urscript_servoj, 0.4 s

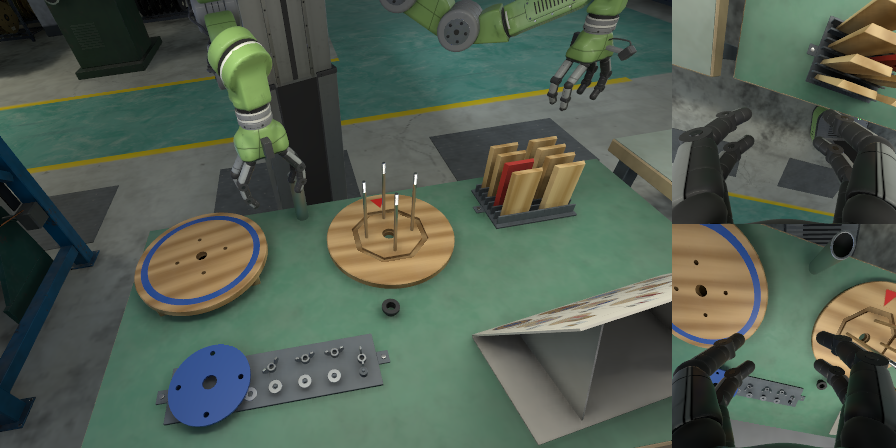R joints 6 -30 78 68 113 156 16, 434 -232 207, -1 0 -100, -2 100 0, 80, tips 18 -51 147, 18 44 147, -18 44 147, -18 -44 147. L joints 40 26 23 69 111 159 160, 473 527 207, 0 0 -100, 0 -100 0, 79, tips 18 51 147, 18 -44 147, -18 -44 147, -18 44 147. Torso joints 805. Base. Camera 1041 -330 660, -68 25 -68, 42 90 -9
servoj([0.1002, -0.5297, 1.3636, 1.1826, 1.9720, 2.7231, 0.2831]) # right
rq_move(93) # right
set_thumb([0.018, -0.051, 0.147]) # right
set_index([0.018, 0.044, 0.147]) # right
set_middle([-0.018, 0.044, 0.147]) # right
set_ring([-0.018, -0.044, 0.147]) # right
servoj([0.7008, 0.4455, 0.3938, 1.1996, 1.9315, 2.7720, 2.8010]) # left
rq_move(94) # left
set_thumb([0.018, 0.051, 0.147]) # left
set_index([0.018, -0.044, 0.147]) # left
set_middle([-0.018, -0.044, 0.147]) # left
set_ring([-0.018, 0.044, 0.147]) # left
set_torso([0.805])
set_base([0.000, 0.000, 0.0000])

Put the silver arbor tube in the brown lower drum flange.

servoj([0.0183, -0.6322, 1.3773, 1.2710, 1.9780, 2.7152, 0.2580]) # right
rq_move(156) # right
set_thumb([0.018, -0.037, 0.147]) # right
set_index([0.018, 0.026, 0.147]) # right
set_middle([-0.018, 0.026, 0.147]) # right
set_ring([-0.018, -0.026, 0.147]) # right
servoj([0.7010, 0.4449, 0.3950, 1.1994, 1.9310, 2.7725, 2.8001]) # left
rq_move(157) # left
set_thumb([0.018, 0.037, 0.147]) # left
set_index([0.018, -0.025, 0.147]) # left
set_middle([-0.018, -0.025, 0.147]) # left
set_ring([-0.018, 0.025, 0.147]) # left
set_base([0.000, 0.000, 0.0002])
